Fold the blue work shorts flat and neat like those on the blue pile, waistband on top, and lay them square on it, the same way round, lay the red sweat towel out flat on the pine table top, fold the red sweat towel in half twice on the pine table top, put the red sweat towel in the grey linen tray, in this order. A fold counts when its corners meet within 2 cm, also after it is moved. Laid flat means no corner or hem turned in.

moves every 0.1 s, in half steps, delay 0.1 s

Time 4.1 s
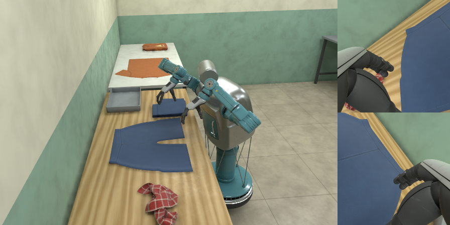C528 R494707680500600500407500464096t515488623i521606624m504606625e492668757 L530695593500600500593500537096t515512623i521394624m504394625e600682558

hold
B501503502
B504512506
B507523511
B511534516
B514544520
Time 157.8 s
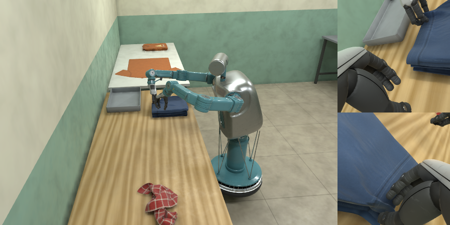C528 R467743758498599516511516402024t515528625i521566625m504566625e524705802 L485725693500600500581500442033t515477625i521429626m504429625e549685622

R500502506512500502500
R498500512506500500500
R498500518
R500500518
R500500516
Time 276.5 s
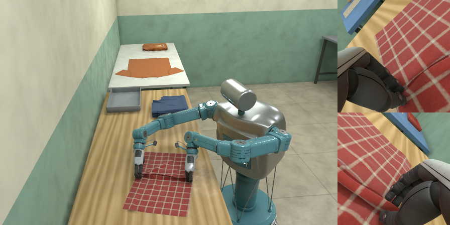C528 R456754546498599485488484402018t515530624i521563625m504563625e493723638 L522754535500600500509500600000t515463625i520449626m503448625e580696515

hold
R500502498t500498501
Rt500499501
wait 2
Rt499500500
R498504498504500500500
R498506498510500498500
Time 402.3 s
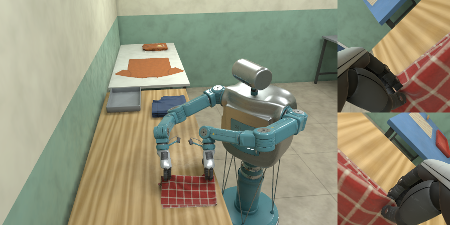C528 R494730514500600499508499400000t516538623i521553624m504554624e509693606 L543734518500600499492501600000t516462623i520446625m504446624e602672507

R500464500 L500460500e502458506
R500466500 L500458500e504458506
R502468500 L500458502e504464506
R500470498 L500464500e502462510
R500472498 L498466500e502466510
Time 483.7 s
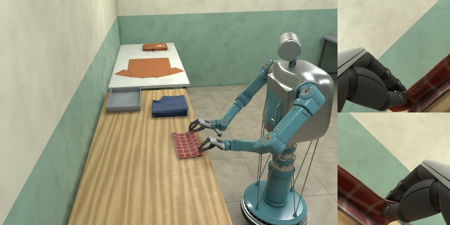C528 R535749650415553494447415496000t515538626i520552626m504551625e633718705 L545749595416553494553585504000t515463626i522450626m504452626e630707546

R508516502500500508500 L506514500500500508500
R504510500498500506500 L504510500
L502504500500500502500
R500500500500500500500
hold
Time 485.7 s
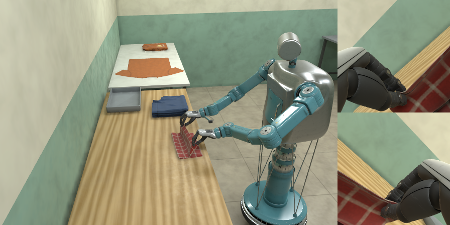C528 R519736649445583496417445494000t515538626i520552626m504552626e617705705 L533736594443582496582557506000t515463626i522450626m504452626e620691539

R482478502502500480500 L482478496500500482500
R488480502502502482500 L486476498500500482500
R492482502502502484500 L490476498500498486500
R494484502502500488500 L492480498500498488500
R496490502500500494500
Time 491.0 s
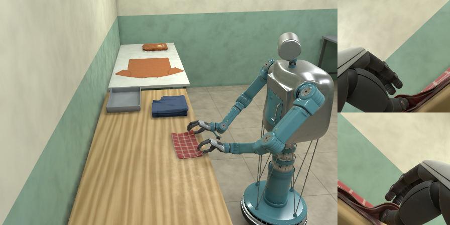C528 R533750650413548493452412496023t515528624i521566625m504566625e633719702 L544749595413549494549587504022t515472624i521434625m504436625e630707547

R506500500 L504500502
R508500500 L506500502
R510500502 L510500502
R512500502 L514500502
R516500502 L516500502
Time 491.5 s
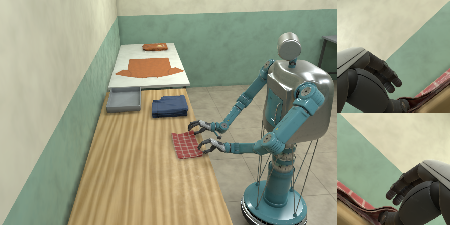C528 R535749650413548493452413496023t515528624i521566625m504566625e635719704 L546749595413549494549587504023t515473624i521434626m504434625e631708547

R518500502 L518500500
R518500500500502498500 L518498500500500498500
R520498500500500496500 L518498500500500496500
R520496500500500494500 L520496502500500494500
R518496502500500490500 L520494502500500492500
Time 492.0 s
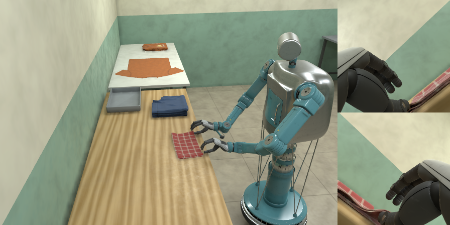C528 R540749651414550493450414496023t515528624i521566625m504566625e638720707 L551749595414551494550586504023t515473624i521434626m504434625e633708543

R516492502502500486500 L516492500502500488500
R512486502502500484500 L512488500502500482500
R506480500502500478500 L504480500500500478500
R498474500500500474500 L498476500502500474500
R492472500500500474500 L492476500502500474500e484470478
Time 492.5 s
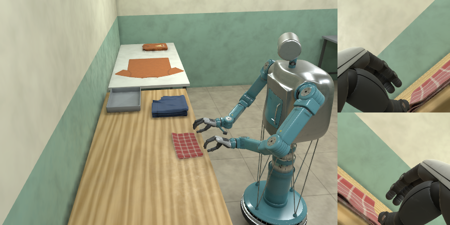C528 R543746651423564494436423495023t515528624i521566625m504566625e641720711 L554745596423563494563577505023t515473624i521434626m504434625e633704537

R490476500502500474500 L490478500502500474500
R490480498502500474500 L490480500502500474500
R490484498502500474500 L490484500502500474500
R490490498502500474500 L488488500502500474500
R488494500502500474500 L486492500500500476500
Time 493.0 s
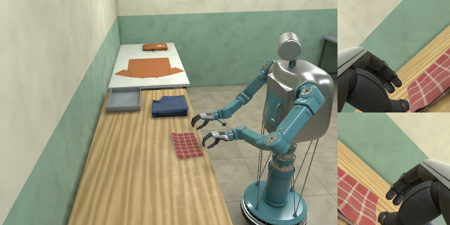C528 R541741651441580496420441494023t515528624i521566625m504566625e634716713 L552741596441581496580559506023t515473624i521434626m504434625e629697534

R486494498502500476500 L482494500500500476500
R484494498502500478500 L480494500502500478500
R482494498500500478500e464476494 L478494500502500478500e478474504
R480496498500500480500e464476492 L476496498502500480500e476472506
R480498496502500482500 L476498498502500482500
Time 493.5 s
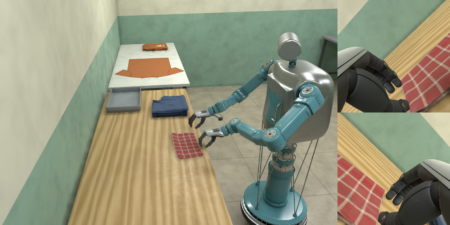C528 R538740651460591497409459493023t515528624i521566625m504566625e624710711 L548740596460591497591540507023t515473624i521434626m504434625e623691535

R482498496502500482500 L476498498500500482500
R482498498500500482500 L478498500500500484500
R482498498500500486500 L480498500502500486500
R490498498500500492500 L488500500502500492500
hold
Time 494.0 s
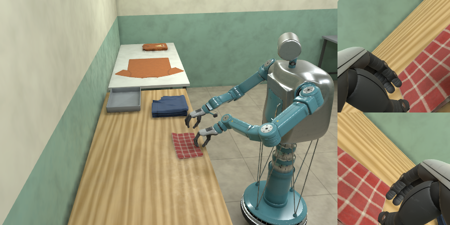C528 R533740650474596498404474493023t515528624i521566625m504566625e618706707 L542740595474596498596526507023t515473624i521434626m504434625e619687537

R500500502
hold
L498500500500500498500
R494504500502500496500 L494504500500500494500
R488508498502500490500 L488508500500500492500
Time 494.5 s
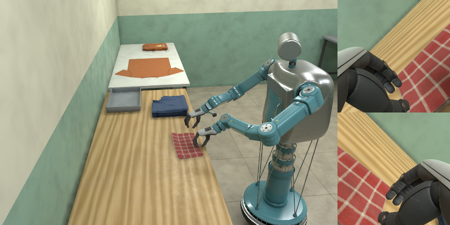C528 R533740650475597498404475493023t515528624i521566625m504566625e618706707 L542740595475597498597525507023t515473624i521434626m504434625e619687538

R484512498500500488500 L482512500500500490500
R482516498500500488500 L480514500500500486500
R480516498500500486500 L480516500500500486500
R482518498500500486500 L480518500502500486500
R484518498502500488500 L482520500502500488500
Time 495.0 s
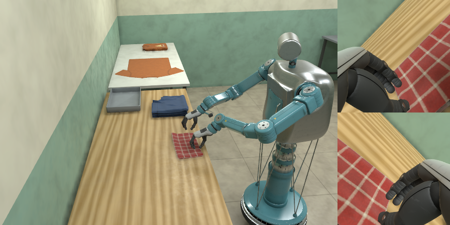C528 R529744649487599499401486493023t515528624i521566625m504566625e613702701 L538744595486599499599514508023t515473624i521434626m504434625e616686543

R486520498502500490500 L484518500500500490500
R488520498500500492500 L486520500500500492500
R492520498500500492500 L488520500502500494500
R492520500500500494500 L492522498500500494500
R494518498 L494520500500500496500
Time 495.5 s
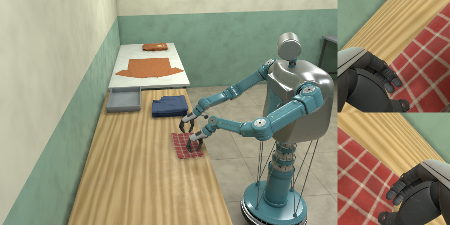C528 R526749649496600500400496493023t515528624i521566625m504566625e610700696 L534749595495600500600505508023t515473624i521434626m504434625e614686549

R498516500500500498500 L498516500
R500512500 L500510500
R498508500 L500506500
R500506500 L500506500
R500504500 L500506500
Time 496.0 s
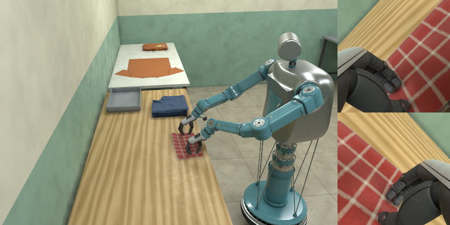C528 R525753649497600500400497493023t515528624i521566625m504566625e610700694 L534753595496600500600504508023t515473624i521434626m504434625e614688551

hold
R500502500
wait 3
L500502500t500499500
R500502500 L500504500
R500504500 L500506500
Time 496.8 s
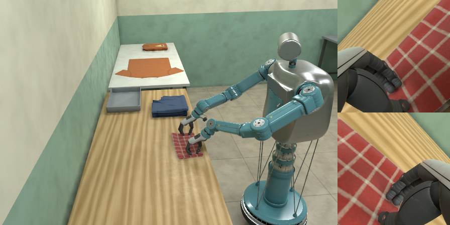C528 R526753649497600500400497493023t515528624i521566625m504566625e610700694 L534753595496600500600504508023t515472624i521434626m504434625e614688551

R500504500 L500506500
R500504500
Rm500499500
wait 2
Rt500499501
hold
R502504500 L502506500
R506504500 L504506500
R510504502 L508504500t501500500
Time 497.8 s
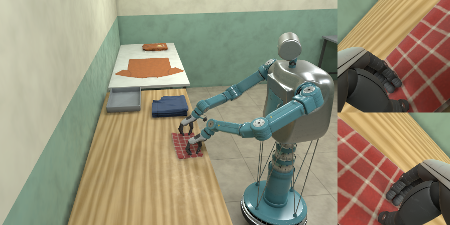C528 R526754649497600500400497493022t515529625i521566625m504566625e611700694 L534753595496600500600504508022t515472624i521434626m504434625e614688551

R512504502t500498500 L510504500
R510504502 L508504500e500496494
R508504502t500497500 L508504500t501502501
Lt501503501
hold
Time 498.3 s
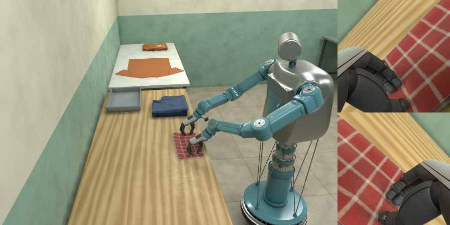C528 R528754649496600500400496493022t515529624i521566625m504566625e612702696 L536754596496600500600504508021t515470624i521434626m504434625e615687549

Lt500504501
Rt499497501
R502504500m499500501 Lt500505501
R506504500 L504504500
R510504502 L508504500
R512504502 L510506500
R514504502t500498500m501500500 L512506500500502500500t500504501
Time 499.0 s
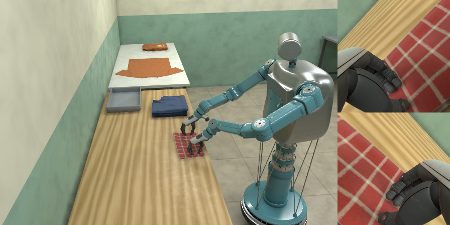C528 R530754649496600500400496493023t515528625i521566625m503566626e613702697 L537753596496600500600504508022t515472624i521434626m504434625e615688548

R516504502500502500500 L514504500
R518504502e506506514 L514506500
R518504502m500500499 L516506500500502498500
R520504502 L518506500
R520504502500502500500 L518506500500502500500t500504500
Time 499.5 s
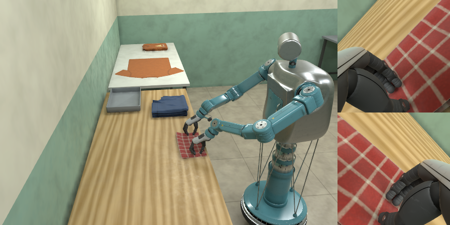C528 R534754649496600500400496493023t515528624i521566625m504566625e615704700 L540753596497600500600503506023t515472625i521434626m504434625e616688546

R520504504 L516504500
R520504504500502498500t501498500 L516504500
R520504502 L516504500
R518504502 L516504500500502500500t500502500
R518504502502502500500 L514504500
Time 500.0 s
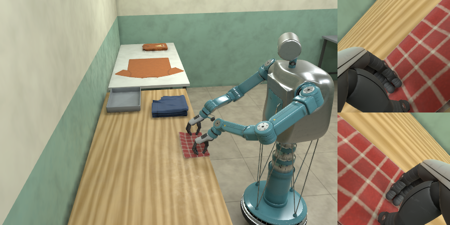C528 R539754650496600499400496495023t516528624i521566625m504566625e617706703 L544753596496600500600504505024t515474624i521434626m504434625e618689543

R516504502 L512504500
R514504502t500499500i500499500 L512504500t500503501
R512504502t500504499i500496499m500499500 L512504500500502500500t500497500i500503499
R510504500t500507499i500495499m500498500 L508504500t500493499i500506499m500502500
R506504500500502500500 L504504500t500493499
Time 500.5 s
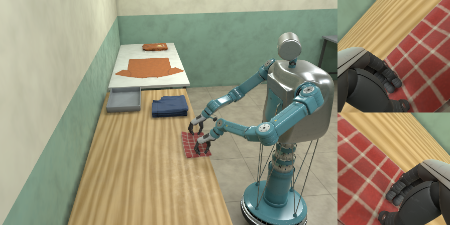C528 R542754650496600500400496496018t516531623i521562625m504565625e619708704 L547754596496600501600504504020t515470624i521437625m504435625e619690541

Rt500503500 Lt501496499
Rt500500501 Lt500499500m500502500
Rt500499501i500501501 Lt500501500
Rt500498500 L500502500i500499500m500501500
Rm500498500 Lt500502501
Rt500498500
R504502502 L502502500t500502501i500499501
R508502502 L504502500
R508504502 L506502500
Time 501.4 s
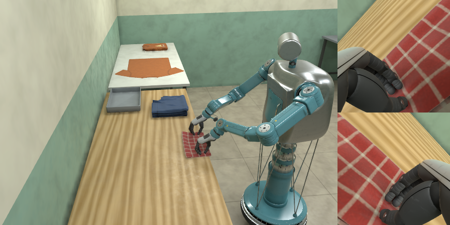C528 R543754650496600500400496496016t516532623i521562625m504564625e620708705 L548754596496600500600504504015t515467624i521439625m504437625e619690541

R508504502 L506502500i500501500m500501500
hold
R504504500t499498501 L504502500
R504504500
hold
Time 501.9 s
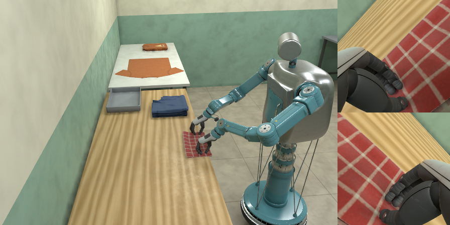C528 R544754650496600500400496497016t515532624i521562625m504563625e620709705 L549754596496600500600504504014t515468624i521439625m504438625e619690540

hold
R502496502 L500496500
R502488502500498502500 L500488500498500502500
R502482500500498504500t500499500 L502482500498498506500
R504480500500498506500t500498500i500503500m500502500 L504478502500498508500e500490490
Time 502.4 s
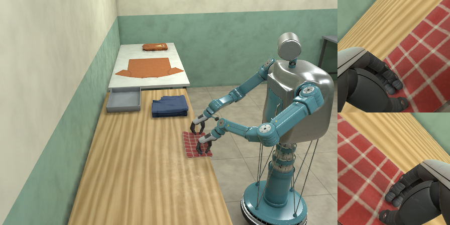C528 R545752650495600500400495496017t515531624i521562625m504563625e621709707 L549752596495600499600505504015t515469624i521439625m504438625e620689539

R504480500500500508500t500497500i500504500m500503500 L504480502500498508500t500503500i500495500m500496500
R504480500498500510500 L504480500500498510500
R506482500498498512500 L508482500500500512500
R506482500500498514500 L508484500500500512500
R508488500500498512500 L508488500500500512500
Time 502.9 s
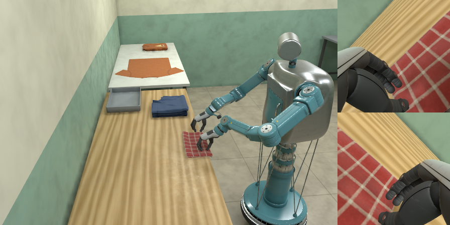C528 R546747650486599499401486495023t515528624i521566625m504566625e623709710 L550746596486599499599515505022t515472624i521435625m504434625e621689536

R508492502500500512500e508502516 L508492500500498512500
R506494500500500512500 L508494502498500510500
R506496500500500510500 L506496502498500508500
L504500500500500506500
hold
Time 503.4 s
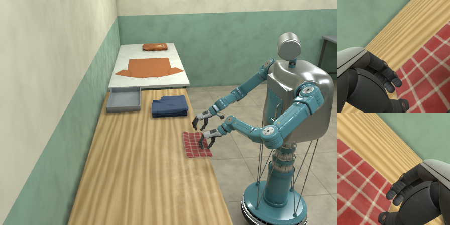C528 R547745650476597499403476495023t515528624i521566625m504566625e625710712 L552744597476597499597524506022t515472624i521435625m504434625e623690535

hold
hold
R504500500500500506500 L504500500500500504500
R508500500500498512500 L508500500500498510500
R514502500498498516500 L512502500498498516500
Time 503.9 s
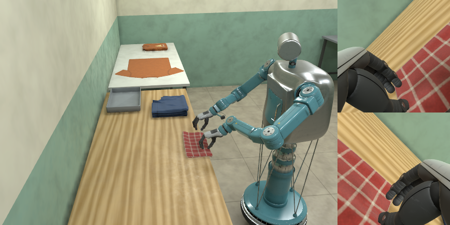C528 R548745650473596499404473494023t515528624i521566625m504566625e627711713 L552745597473596499596527506022t515472624i521435625m504434625e624692534

R516502502498500518500 L514502500498500520500
R516502502498500520500 L516502500498500522500
R516504502500498522500 L518502502500498522500e514516498
R518504502500498526500 L520504502500498524500
R520504502498500528500 L520506502498498526500
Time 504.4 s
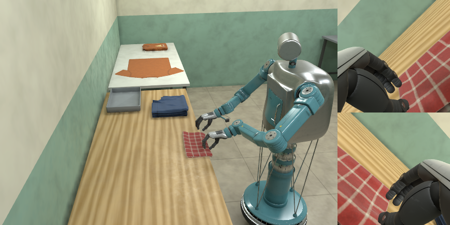C528 R551745651455589497411455493023t515528624i521566625m504566625e635715717 L556745597455589497589545506023t515472624i521435625m504434625e628696534

R522506500498500528500 L520506500498498528500
R522506502498500530500 L520506502498500530500
R522508502498500530500 L522508502498500530500
R522510502498500530500e534512502 L524510502498500532500
R522514502498500530500 L524514500498500532500
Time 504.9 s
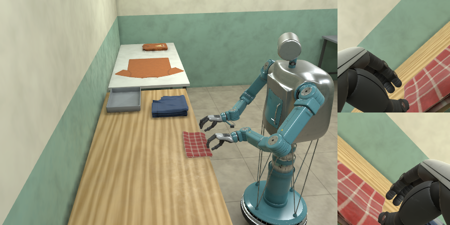C528 R556746651433574495426433495023t515528624i521566625m504566625e646720718 L561746597433574495574567506023t515472624i521435625m504434625e634704535

R520516502498500530500 L522516500498500530500e514522516
R520520502498500530500 L518520502498500528500
R516522502498500528500 L516522502498500528500
R512524500500500526500 L514524500498500526500
R510524500500500524500 L510526500498500524500
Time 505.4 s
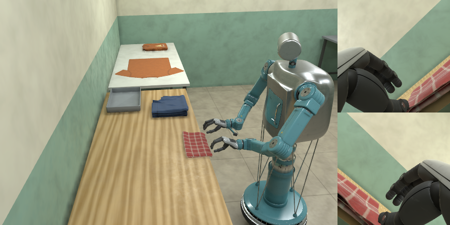C528 R561750652416553494447415496023t515528624i521566625m504566625e651723714 L565750597415553494553585504023t515472624i521435625m504434625e638711541

R508528500498500522500 L508530500498500520500
R504532500498500520500 L506532500498500518500
R502530500498500518500 L502532500500500516500
R502526500500500514500 L502528500500500514500
R502516500 L502514500
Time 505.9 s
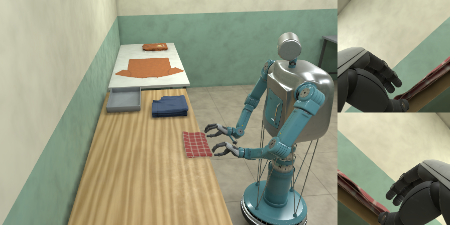C528 R562757652407536493464407497023t515528624i521566625m504566625e649725706 L567757597407536494536593503023t515472624i521435625m504434625e641717551

hold
L500500500
hold
L498502500
R492500500 L492502500
R484500500 L484504498
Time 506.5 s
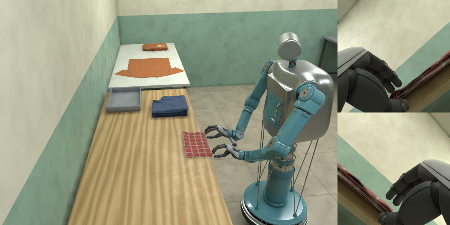C528 R562759652406535493466406497023t515528624i521566625m504566625e648725706 L566759598406535493534594503023t515472624i521435625m504434625e641717552

R480502498 L478504498
R478502498 L476502498
R478500498 L478500498
R480498500 L480498500
R486496500 L484496500
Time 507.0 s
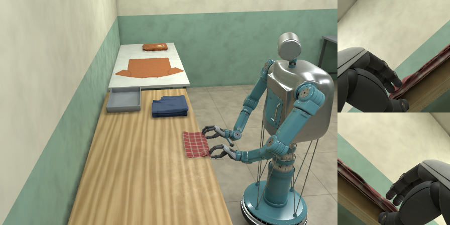C528 R557759651406534493466406497023t515528624i521566625m504566625e645724703 L561759597406535493534594503022t515472624i521435625m504434625e639717555

R490492500 L488492500
R492488500 L492488500
R496484500 L496486500
R498484500 L500484500
R500484500 L500484498e490490488
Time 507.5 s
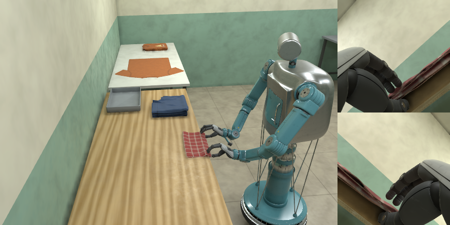C528 R554756651406535493465406497023t515528624i521566625m504566625e644724704 L558756597406535493535594503023t515472624i521434625m504434625e638715553

R500484500 L498484498e490490490
R498486500 L498486500e494494492
R498488500 L498488500
R498490500 L498488500
R496490500 L496490500
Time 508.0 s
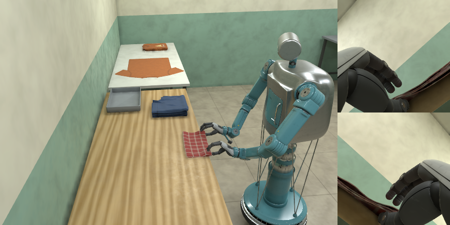C528 R554752651406535493465406497023t515527624i521566625m504566625e645723707 L558752597406535493535594503023t515472624i521434625m504434625e636713550

R494492500 L494492500
R494494500 L492494500
R492496498 L492496500
R492496498 L494498500
R494498500 L494498500
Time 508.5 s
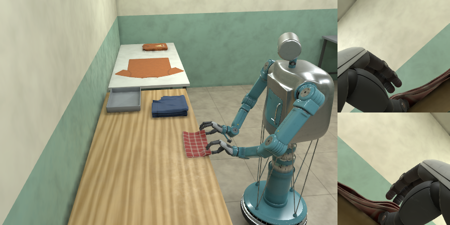C528 R552750651406535493466406497023t515527624i521566625m504566625e644723706 L556751597406535493534594503023t515472624i521434625m504434625e636713550

R496500500
R498500500
hold
hold
R504502502t500503500i500498500m500498500 L502502500t500498500i500502500m500502500
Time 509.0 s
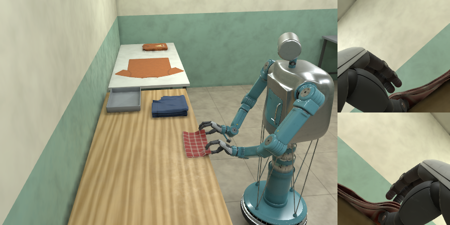C528 R552750651406535493466406497023t515527624i521566625m504566625e643723706 L556751597406535493534594503023t515472624i521434625m504434625e635712550

R506504500t500506500i500495500m500496500 L506504500t500495500i500505500m500504500
R506504500m500496500 L508506500m500504500
R506504500t500505500i500495500m500496500 L506504500t500496500i500505500m500504500
R506504500t500504500i500495500m500496500 L504504500t500496500i500505500m500504500
R504504500t500504500i500495500m500496500 L504504500i500505500m500504500
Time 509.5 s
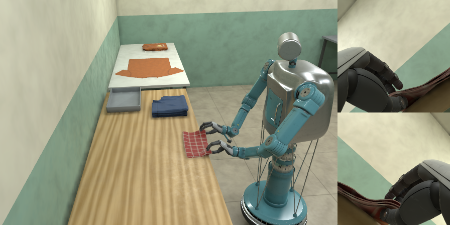C528 R553751651406535493466406497011t515534624i521559626m504560625e644723707 L557752597406535493535594503011t515466624i521441626m504439625e636713550

R502504500t500505500i500495500m500495500 Lt500496500i500505500m500504500
Rt500505500i500494500m500495500 Lt500496500i500506500m500505500
Rt500505500i500494500m500495500 L500500500t500496500i500506500m500505500
Rt500506500i500493499m500495500 Lt500495500i500507499m500505500
Rt500507500i500492498m500494500 Lt500494500i500508498m500505500
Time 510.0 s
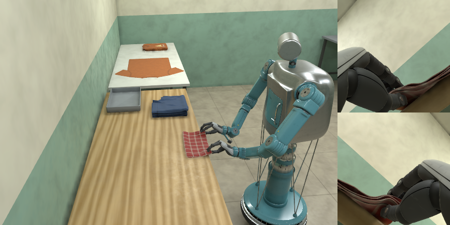C528 R554752651406535493466406497003t515537626i521554627m504554626e644723706 L558752597406535493534594503003t515464625i522447627m504446626e636713550

Rt500504499m500494500 Lt500497499m500506500
Rt500506498i499495499m500495499 Li499504499m500506500
Rt501514496i499492497m501495497 Lt501491497i499505498m500502498
Rt501520494i498489496m501495496 Lt501484496i499508497m500503497
Rt502525492i498487495m501494496 Lt502478494i498511496m500504497
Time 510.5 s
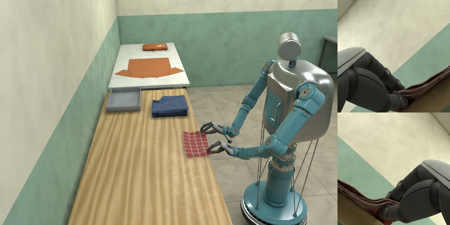C528 R554752651406535493466406497001t515535626i522551626m504552627e644723706 L558752597406535493534594503001t515466626i522450625m504449626e636713550

Lt502477493i498512495
Lm501505497
hold
hold
R496492500500500498500 L496492500500500498500
R494482500500500494500 L494482500500500494500
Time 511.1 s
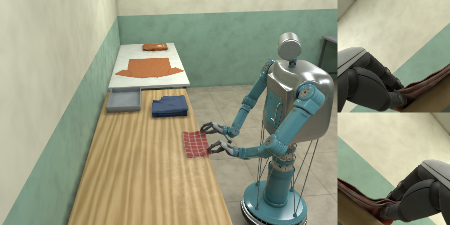C528 R553752651407535493465406497001t514536626i520551626m505553626e644723707 L558752597407535493535594503000t514463626i521448626m504448626e636713550

R490476500500500492500 L490474500500500492500
R488472498500500492500 L488472500500500490500
R484468498500500490500 L484468500500500490500
R480466498500500488500 L482466498500500488500
R478466498500500488500 L480466498502500488500
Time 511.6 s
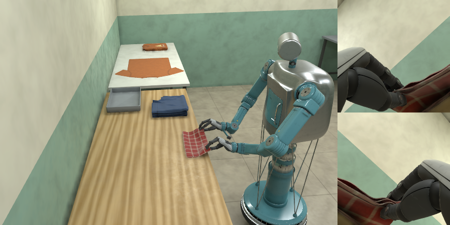C528 R550744651410543493457410497001t514536626i520551626m505553626e644722711 L554745597410543493543590503000t514463626i521448626m504448626e634708543

R476464500502500486500 L476464498502500488500e480474480
R474462500502500486500 L474464500500500486500
R472464498500500486500 L472464498500500484500
R472464496500500486500e476488504 L470464498500500486500
R470466496502500486500 L470466498502500486500
